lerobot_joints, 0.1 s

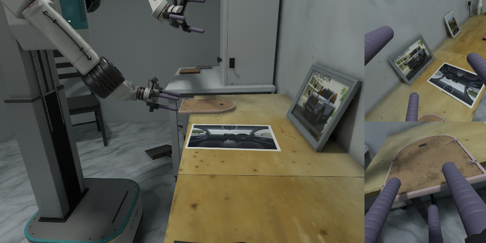R joints 41 5 71 89 -76 120 -142, 493 122 35, 97 0 -23, 11 -86 49, 70. L joints 128 53 34 132 -55 35 133, 599 59 399, 67 -72 -14, -74 -68 -5, 116. Torso joints 806. Camera 651 -1023 376, -11 93 -36, 99 10 -5
{"right_j1.pos": 40.8, "right_j2.pos": 4.9, "right_j3.pos": 70.9, "right_j4.pos": 89.3, "right_j5.pos": -76.5, "right_j6.pos": 119.7, "right_j7.pos": -142.1, "right_grip.pos": 60, "left_j1.pos": 128.4, "left_j2.pos": 53.2, "left_j3.pos": 33.8, "left_j4.pos": 131.9, "left_j5.pos": -54.7, "left_j6.pos": 35.0, "left_j7.pos": 132.5, "left_grip.pos": 100, "t1.pos": 806.4}

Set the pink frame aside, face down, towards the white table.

{"right_j1.pos": 40.9, "right_j2.pos": 5.1, "right_j3.pos": 70.9, "right_j4.pos": 89.4, "right_j5.pos": -76.4, "right_j6.pos": 119.5, "right_j7.pos": -141.9, "right_grip.pos": 60, "left_j1.pos": 128.6, "left_j2.pos": 52.9, "left_j3.pos": 33.8, "left_j4.pos": 132.0, "left_j5.pos": -54.3, "left_j6.pos": 35.3, "left_j7.pos": 132.3, "left_grip.pos": 100, "t1.pos": 806.4}
